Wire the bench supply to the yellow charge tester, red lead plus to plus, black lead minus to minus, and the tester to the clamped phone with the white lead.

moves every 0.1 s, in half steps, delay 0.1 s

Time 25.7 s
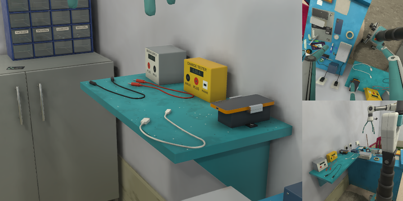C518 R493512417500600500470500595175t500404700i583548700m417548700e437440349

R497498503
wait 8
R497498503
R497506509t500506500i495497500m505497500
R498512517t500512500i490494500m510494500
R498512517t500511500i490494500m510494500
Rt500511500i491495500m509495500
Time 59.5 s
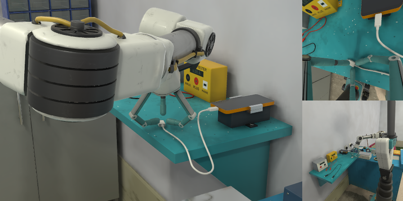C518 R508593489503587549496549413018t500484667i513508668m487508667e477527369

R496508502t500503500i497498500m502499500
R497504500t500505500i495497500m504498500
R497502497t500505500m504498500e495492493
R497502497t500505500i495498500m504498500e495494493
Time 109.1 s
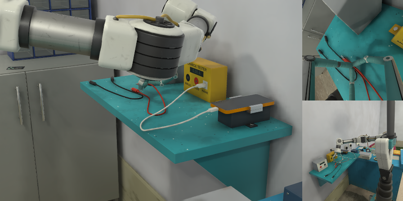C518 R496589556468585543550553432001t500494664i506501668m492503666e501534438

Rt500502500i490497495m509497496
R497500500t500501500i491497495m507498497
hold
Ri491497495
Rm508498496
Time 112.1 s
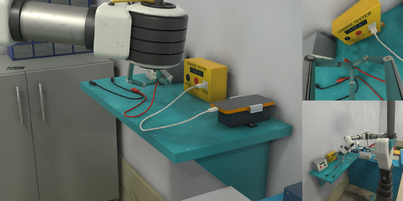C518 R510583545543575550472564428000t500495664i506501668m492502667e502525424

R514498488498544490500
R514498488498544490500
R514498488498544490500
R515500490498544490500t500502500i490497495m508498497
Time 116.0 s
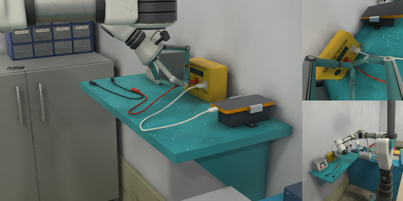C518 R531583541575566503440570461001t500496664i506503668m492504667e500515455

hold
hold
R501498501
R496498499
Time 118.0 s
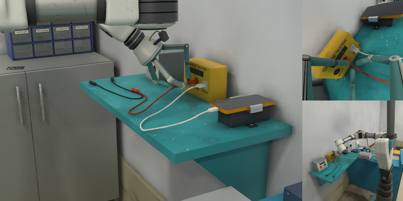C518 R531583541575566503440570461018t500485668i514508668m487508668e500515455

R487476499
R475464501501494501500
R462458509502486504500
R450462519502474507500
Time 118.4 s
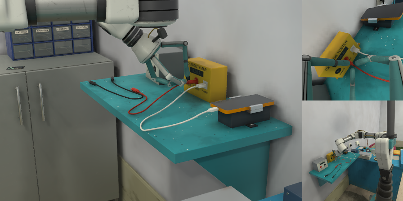C518 R528580541574567505440570460018t500485668i514507668m487508668e501512453

R440470529503464508500
R436478539503458511500
R435486544503456511500
R437490548503454511500
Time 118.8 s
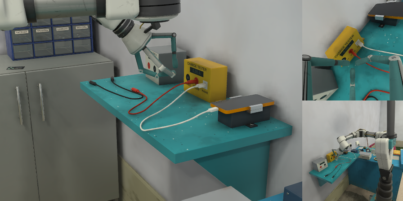C518 R520576545569570518445568451018t500485668i514507668m486508668e501510450

R435494549502454513500
R437496551502454513500e504502481
R437500551501454514500
R437500553501454514500
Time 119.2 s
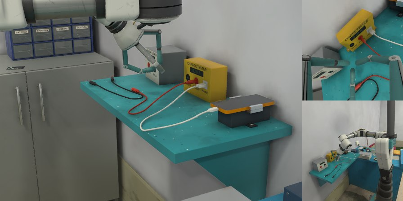C518 R509575554557574536455565439018t500485668i514507668m486508668e502511447

R437502553499454513500
R436502555499454513500
R436504555499454513500
R436506555498456511500
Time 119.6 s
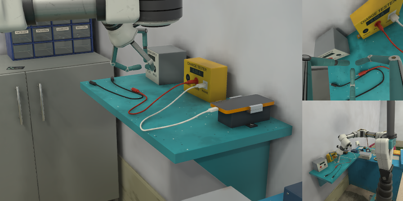C518 R497576564540578548467561428018t500485668i514507668m486508668e502512447

R437508553498456511500
R436510555495454512500
R437512556495454512500
R437514556495454512500
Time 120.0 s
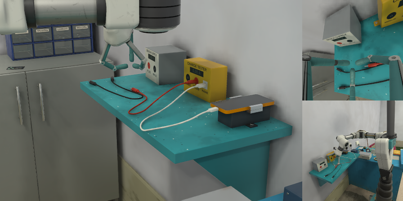C518 R484578575519582555486557419018t500485668i514507668m486508668e501517453

R440514553495456512500
R445516547495460509500
R453518541496466507500
R463522531496478504500
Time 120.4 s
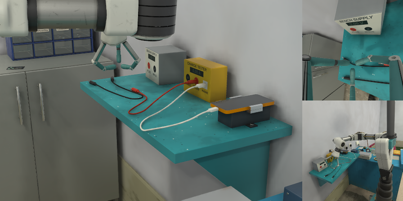C518 R474580582502584554501554416018t500485668i514507668m486508668e499520458

R473524524
R482516513
R492508506500498500500
R496502502
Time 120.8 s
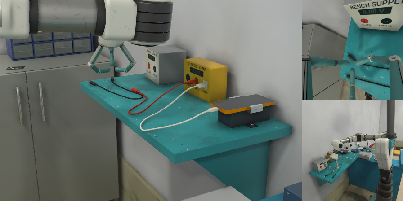C518 R469584587495585553508553415018t500485668i514507668m486508668e498524463

hold
hold
hold
hold
R496508513
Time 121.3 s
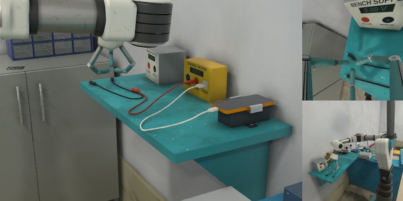C518 R469585587495585553508553416018t500485668i514507668m486508668e498524463

R497518524
R496530534
R496536534
R497538527
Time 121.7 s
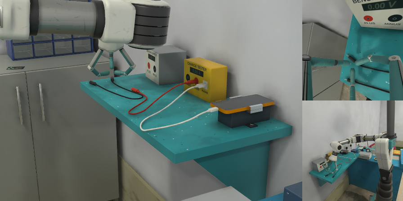C518 R469588590495585553508553415018t500485668i514507668m486508668e496526466

R495534517e492514514
R497528509
R499520504
R497516503
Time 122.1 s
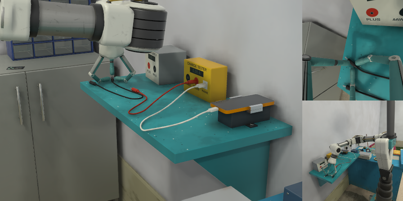C518 R469594593495585553508553416018t500485668i514507668m486508668e495529469

R499516501t500503500i497499500m503499500
R497514500t500505500i496498500m504498500
R499514499t500505500i496499501m504499501
R500514497t500500499i496499501m504499501
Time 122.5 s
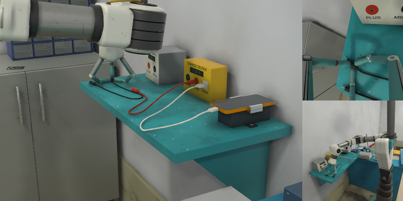C518 R468595593495585553508553416012t500487668i511505667m489505667e495529469

R501516496t500501500i499501500m500501500
Rt500504498i496500498m504499498
Rt500505498i495500497m506500497
hold
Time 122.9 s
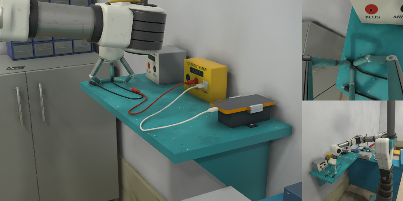C518 R468595593495585553508553416010t500488666i510503667m489504667e495529469

R499514499500502500500t500503500
hold
hold
R500512500
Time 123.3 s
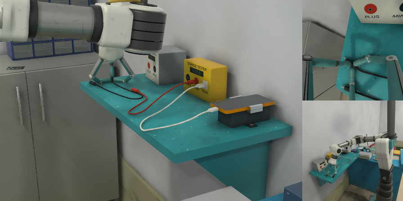C518 R468595593495585553507553416007t500489665i509503666m491504666e495529469

R500510500
R500508500
R500502500
R500494500
R499482501
R497468500
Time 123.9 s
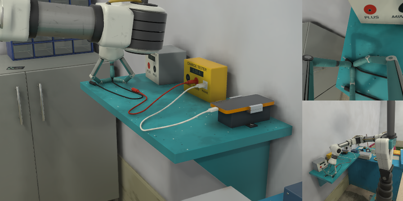C518 R469595593495585553507553416007t500490666i509504666m491505666e495529469

R497460500t500502499m504498498
R497468500t500503498i495498498m505497498
R497482500t500504498i494497497
Rt500504499i493497497m506497497
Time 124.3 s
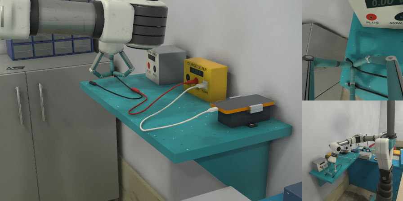C518 R469589593495585553508553416003t500493664i508503666m492503666e495526469

Rt500504499i492497496m508497496
Rt500504498i491496495m509496495
Rt500505498
Ri490496495m509496495
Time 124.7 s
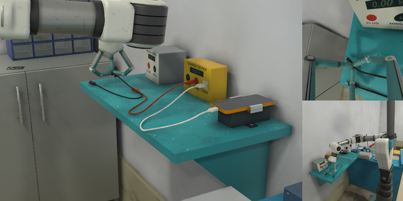C518 R469589593495585553507553416001t500495663i507503666m493503666e495526468

R501494499501502499500
R505486494501506499500t500503499m510496495
R513478483504514496500
R523476469505526494500
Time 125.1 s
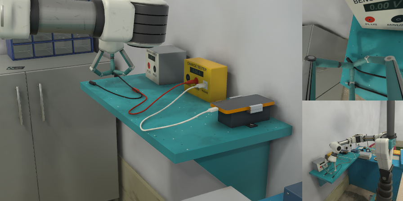C518 R470587592498584554505554416000t500496663i507503667m492502667e496525467

R532478459508534491500
R541484453508540488500
R543486450508540488500
R545490449507542487500
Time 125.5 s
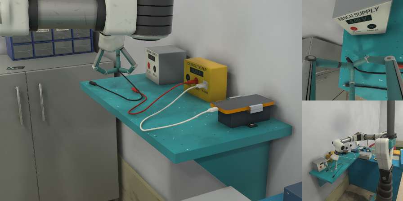C518 R477585585512582557493558419000t500497663i507502667m492502667e498521462

R546490447507542487500
R547492446507542487500
R550494446505542486500
R550494446505542486500
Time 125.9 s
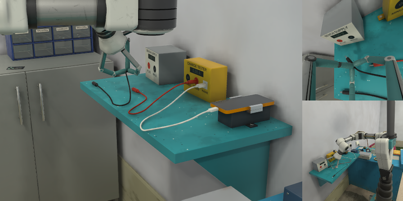C518 R487583575533577554476563426000t500497663i507502667m492502667e500517455

R550496446504542484500
R552496447504542484500e501488496
R552496447501542484500
R553496448501542484500
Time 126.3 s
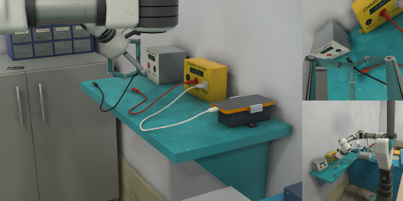C518 R498582565552572546465567434000t500497663i507502667m492502667e501515454

R553498448498542485500
R556500448498542485500
R555500453498540485500
R554502460499536486500
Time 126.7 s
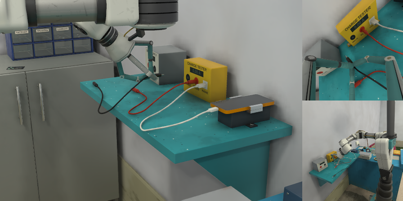C518 R507582556565568533457569442000t500497663i507503667m492502667e500515455

R548502468500530489500
R543504477497522492500
R535504486497514494500
R530504495
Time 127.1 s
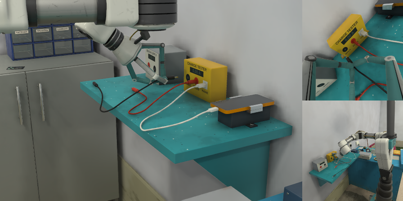C518 R517583550574564521452572450000t500497663i507503667m492502667e500516456

R520502499
R510500501
hold
hold
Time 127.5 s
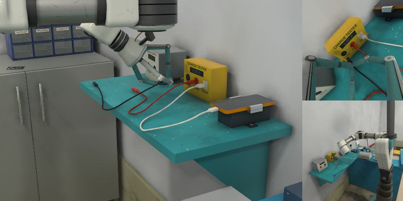C518 R520583550575563520452572450000t500497663i507503667m492502667e500516456

R499498501
hold
hold
hold
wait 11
